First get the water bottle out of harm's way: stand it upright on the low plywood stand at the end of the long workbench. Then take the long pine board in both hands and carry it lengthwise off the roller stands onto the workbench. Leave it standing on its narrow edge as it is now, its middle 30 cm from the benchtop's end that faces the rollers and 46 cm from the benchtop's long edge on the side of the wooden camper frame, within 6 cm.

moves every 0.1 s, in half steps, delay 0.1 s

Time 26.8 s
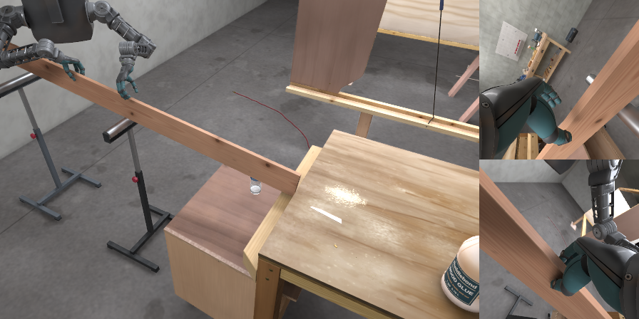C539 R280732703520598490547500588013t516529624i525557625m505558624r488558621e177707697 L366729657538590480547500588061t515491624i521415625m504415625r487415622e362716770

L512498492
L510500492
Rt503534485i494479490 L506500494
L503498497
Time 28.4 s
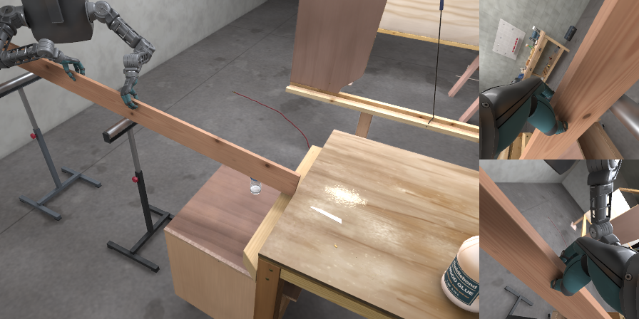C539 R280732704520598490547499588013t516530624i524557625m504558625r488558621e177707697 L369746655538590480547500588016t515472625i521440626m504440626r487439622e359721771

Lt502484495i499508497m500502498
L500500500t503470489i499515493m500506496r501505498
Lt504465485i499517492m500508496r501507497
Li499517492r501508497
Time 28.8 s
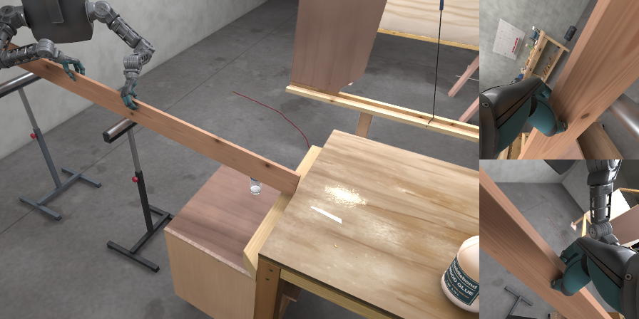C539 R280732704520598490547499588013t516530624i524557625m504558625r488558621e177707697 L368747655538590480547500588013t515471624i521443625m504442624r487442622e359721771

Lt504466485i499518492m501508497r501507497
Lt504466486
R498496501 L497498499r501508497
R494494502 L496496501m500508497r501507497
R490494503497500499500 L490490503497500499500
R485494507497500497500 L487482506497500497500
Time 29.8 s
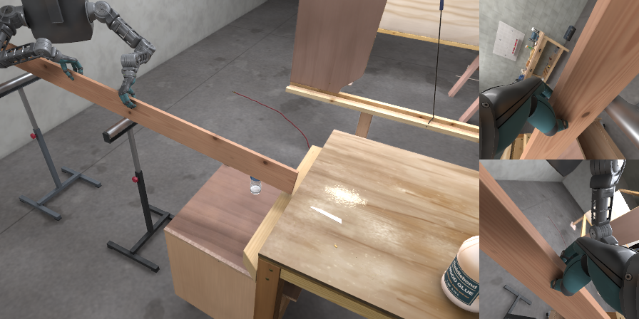C539 R277732705523597488547500588013t516530624i524557625m504558625r488558621e173708698 L366745656540589479548500588013t517471624i522443625m504442625r487443622e360721773

R498492501496500493500 L500460500496500493500
R496496499496500493500 L496452501496500493500t500466485m500508496
R497494499496500493500 L497452499496498493500
R498494501498500492500 L497460499496498493500
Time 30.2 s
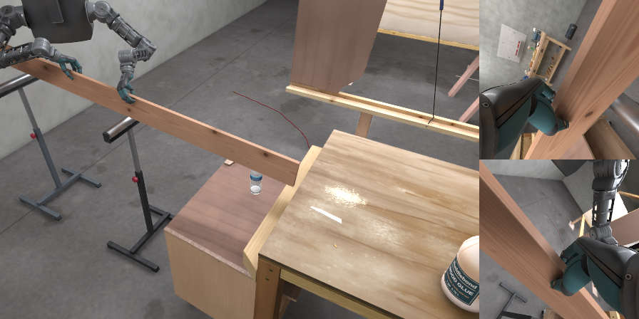C539 R276732706527595486547500588013t516530624i524557625m504558625r488558622e170709699 L365738656545586476548500588013t518471624i522443625m504442625r487443622e361720773

R498494501498500494500 L497472499
R497494499499500496500 L497482499499500496500
L499484498t499467486
R501494497499502498500
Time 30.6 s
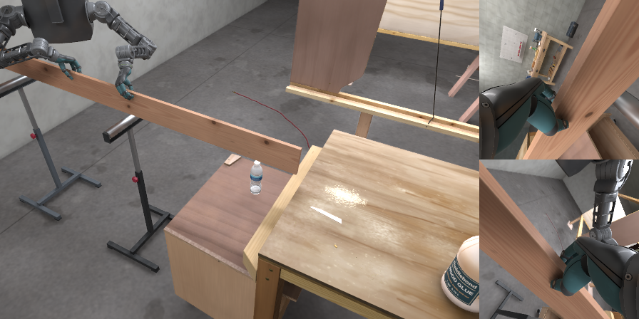C539 R275732706531594484547500589013t516530624i524557625m504558625r488558622e168710699 L365733657548584474547500588013t517471624i522443625m504442625r487443622e362719773

hold
hold
hold
Lt498467486m501509496
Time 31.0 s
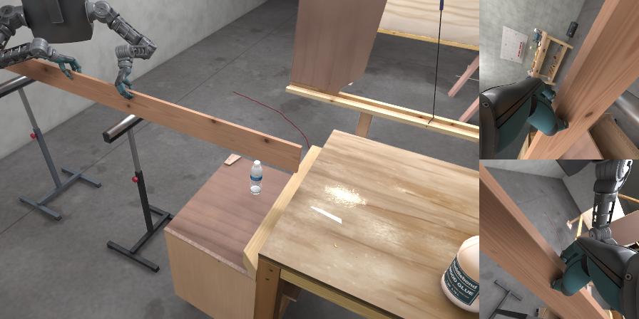C539 R275732706531594484547499588013t516530624i524557625m504558625r488558622e167710700 L365732656548584474548500588013t517471624i522443625m504442625r487443622e362719773

hold
R503496497 L503490497
L503490495
hold
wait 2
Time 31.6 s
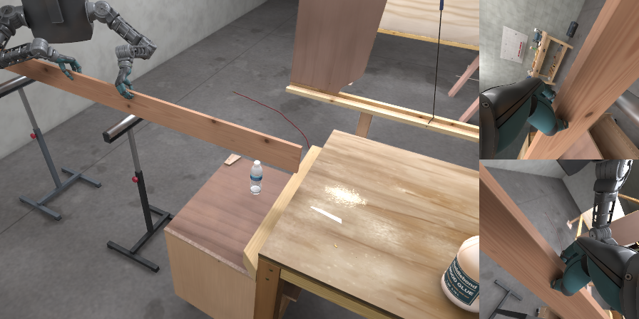C539 R276732706531594484547499588013t516530624i524557625m504558625r488558622e168710700 L365732656548584474548500588013t517471624i522443625m504442625r487443622e362719773

Lt497467485m500509495
R501496497 L502492499
R501500497 L501496497
R502510499 L501506497
R502522499 L501516497
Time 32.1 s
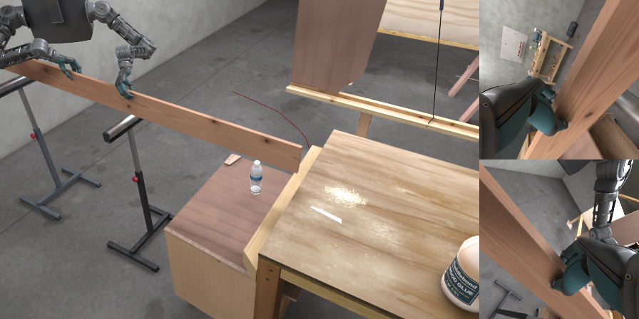C539 R276733706531594484547499588013t516529624i524557625m504558625r488558622e168710700 L365733656548584474547500588013t516471624i522443625m504442624r487443622e362719773

R500530500 L501524497
R499530498t505534485r501493497 L502522499
R501524497 L502516499
R501514497 L501508497
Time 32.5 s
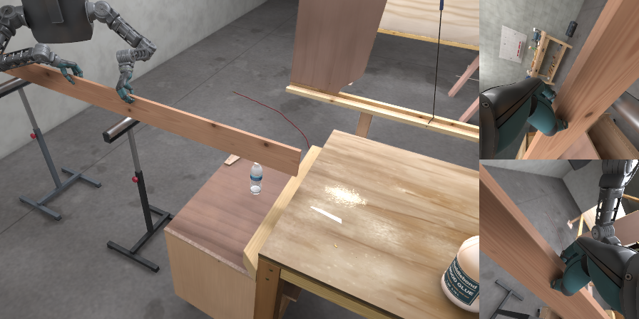C539 R276739706531594484547499588013t516530624i524557625m504558625r488558622e167713701 L365739656548584474547500588013t516471624i522443625m504442624r487443622e361721774

R501508497 L501502497
R499506498 L501500496
R499504498 L501498497
hold
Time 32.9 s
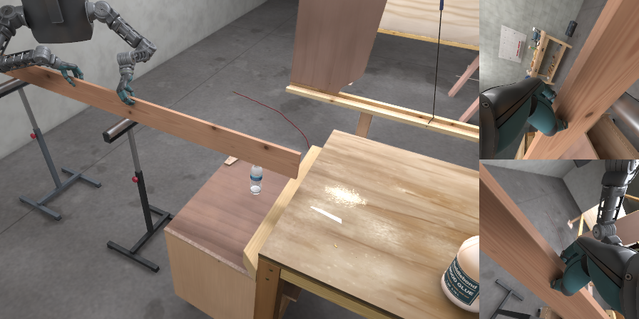C539 R276742706532593484547500588013t516529624i524557625m504558625r489558621e166714702 L365741656548584474547500588013t516471624i522443625m504442624r487443622e361721775

hold
R502494499
hold
Lt497467486
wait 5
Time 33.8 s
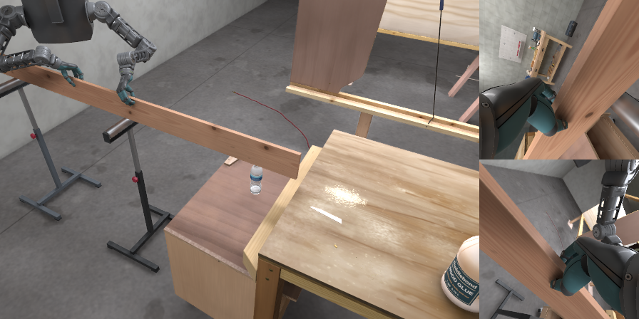C539 R276742706531594484547500588013t516529624i524557625m504558625r489558621e167714702 L365741656548584474547500588013t515471624i522443625m504442624r487443622e361722775

hold
R501504497t502518494i497488495m500498499r500497499 L503502497t498482495i498510497m501505498r501504499
R501506497t499500500i500499500m500499500r500499500 L503506497t501500500i500501500m500501500r500501500
R499506498t500498500i501502500m500502500r500502500 L501508497t500502500i500498500m500498500r500498500
R496506499t501497500i501504500m500505500r500505500 Lt500503500i501496500m499496500r500496500
R495506497t501492500i501513500m500512500r500508500 L498510501t499508499i500488499m500491499r500488499
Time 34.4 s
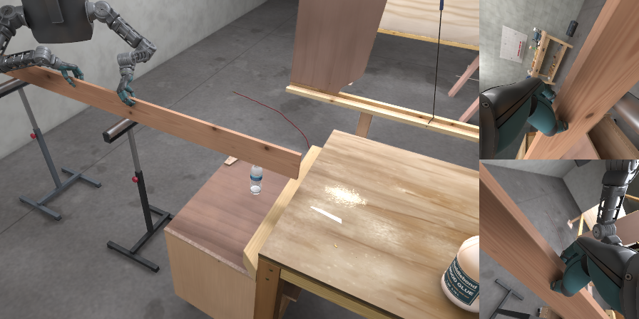C539 R276742705532593484547500588017t515527624i524558626m504559625r488558622e166715702 L366741655548583473547501588016t516473625i522441625m504441625r487442623e360722775

R498504494t501487500i499517500m500515501r500511500 Lt500512500i500482500m500484500r500482499
R508502491499500498500t500492500i498513500r500510500 L497506499t500508500i499487500r500487499
R521502487496500495500t499498500i497506500m500506500r499510500 L499504498t500503500m500493501
R541504478495500491500 L502506499501500502500t500499500i499500500
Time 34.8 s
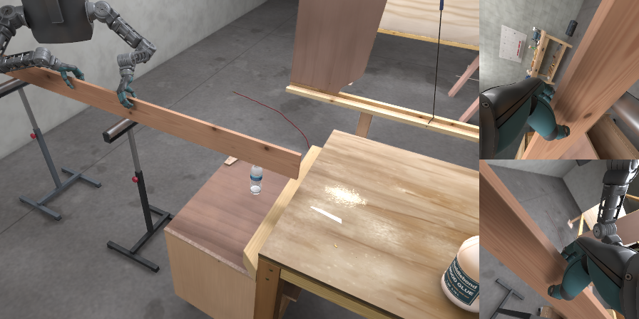C539 R276743704532593484547500588043t516516624i523574625m504573625r488570621e166715702 L365743655548584474547500588042t515483624i522425625m504426625r487425621e360722775

R557508469492500488500 L506506498501500504500
R565508462491500486500t500501500 L508508498504500505500
R565508462491502486500 L505508496
R550506471494502489500 L503508497
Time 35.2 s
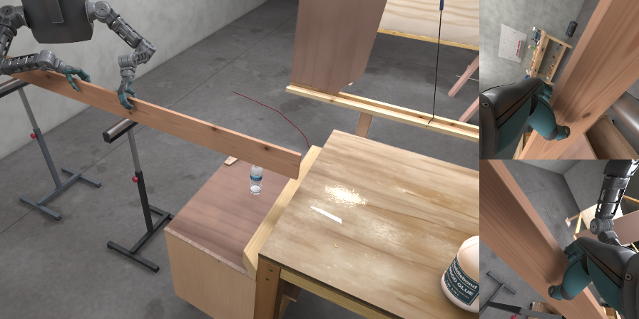C539 R287744698539590479547500588043t515518624i521575625m504575625r487576622e174716702 L366744655547585475547500588042t515482624i521425625m504425625r487424621e360722774

R532504483495500491500 L502506499501500502500
R514502491
R505500496
hold
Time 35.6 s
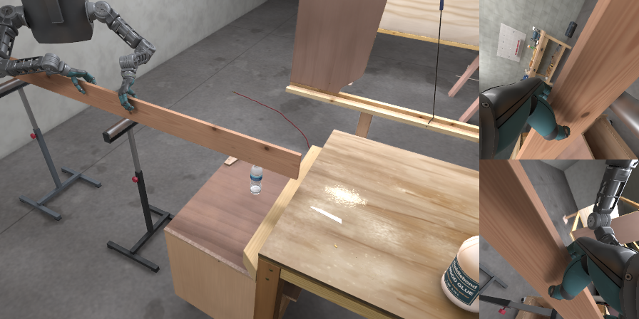C539 R294745694544587476547500588042t515518624i521575625m504575625r487576622e179717702 L367745655545586476547500588042t515482624i521425625m504425625r487424621e360722774

hold
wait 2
R497500503 L499500503
hold
L499502503
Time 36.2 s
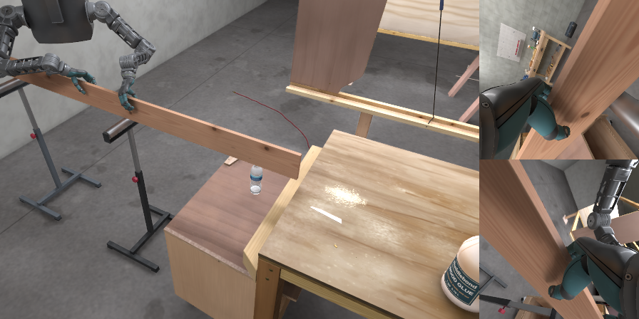C539 R294745694544586476547500588042t515518624i521575625m504575625r487576622e179717702 L367745655545586475547500588042t515482624i521425625m504425625r487424621e360722774

hold
hold
L500498500
Rt500511500i500489500m500490500r500489500 Lt500489500i500510500m500511500r500510500
Rt500512500i500488500m500488500r500488500 Lt500488500i500511500m500512500r500512500
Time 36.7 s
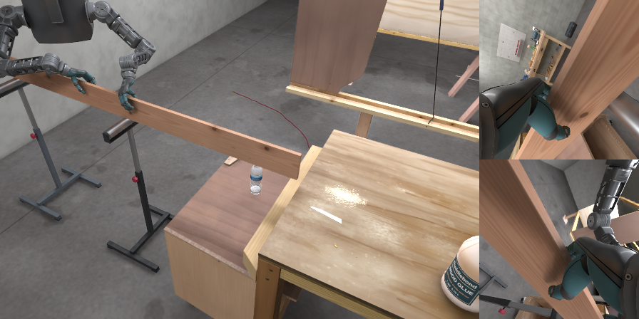C539 R294745694544587476547500588042t515518624i521575625m504575625r487576622e179717702 L366746655545586476547500588042t515482624i521425625m504425625r487424621e360722774

Rt500512500i500487500m500488500r500488500 Lt500488500i500512500m500512500r500512500
Rt500511500i500494500m500489500r500492500 Lt500489500i500511500r500511500
Rt500501500i500494500m500495500 Lt500501500i500505500m500505500r500505500
Rm500499500r500494500 Lt500499499i500503500m500502500r500506500
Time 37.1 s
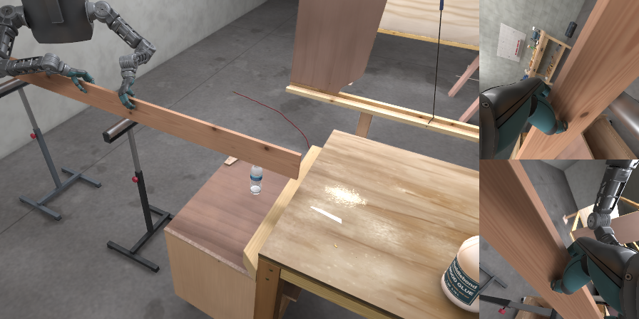C539 R294745694544587476547500588017t515530625i521562626m504562626r487562622e179717702 L366745655545586476547500588017t515471625i521439626m504438626r487438621e360722774

Rt501513496i499492497m500497498r500498499 Lt501486495i499506497m500503498r501502499
Rt503526490i499487494m500494496r500496499 Lt503472490i499512495m501506497r501503499
Rt504536484i499482492m500491496r501495498 Lt504463484i499517492m501509496r501505498
R500500500m500491496 Lr500505498
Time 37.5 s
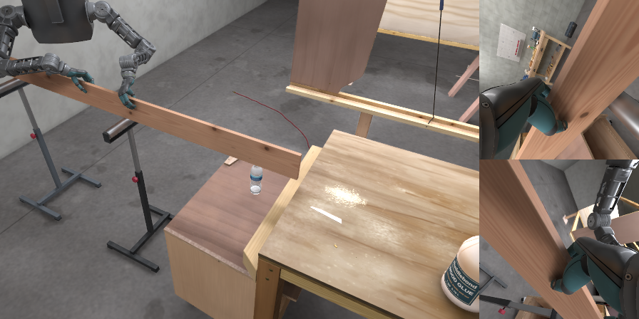C539 R294745694544587476547500588014t515531624i521560625m504560625r487560622e179717702 L366746655545586476547500588014t515470624i521441625m504440625r488440622e360722774

Ri499481492 Li499518492m500509496
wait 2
R500498500t504533485 L499496498t504466485i500517493
R500494500 L499494498
R500488500 L499486498
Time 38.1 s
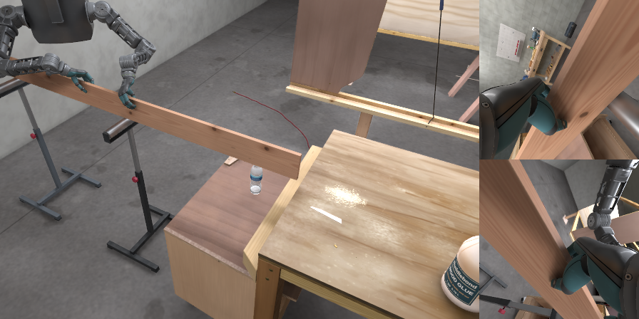C539 R294745694544586476547500588013t515532624i523559625m504560625r488560622e179717702 L366746655545586476548500588013t515469624i519441625m504441625r487440622e360722774

R500478500 L501478497
R502468499 L501466497
R503458497 L505456496
R503456497 L504454494
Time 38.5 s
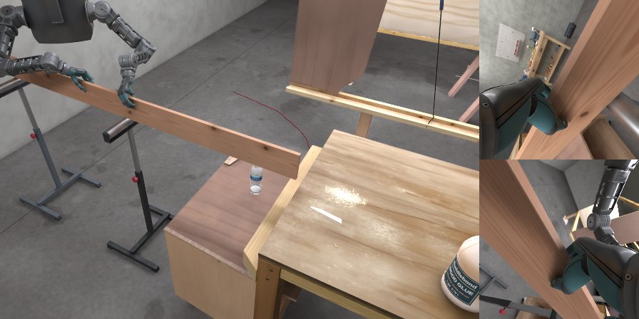C539 R294743695544587477547500588013t516532624i523559625m504560625r488560622e179716702 L366744656545586476548499588013t516469624i520441625m504440625r487440622e360722774

R501460497 L503458497
R501466497 L501464497
R502470499 L501470497
R499472498 L499470498
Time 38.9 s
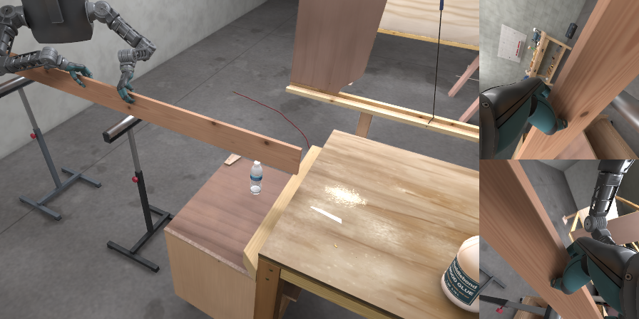C539 R294736695544587476547500588013t516532624i523559625m504560625r488560622e180714700 L366737655545586476548500588013t516469624i520441625m504440625r487440622e361719772

R499478498t502534484r500494497 L499476498
R499486498
L501492497
L501492497
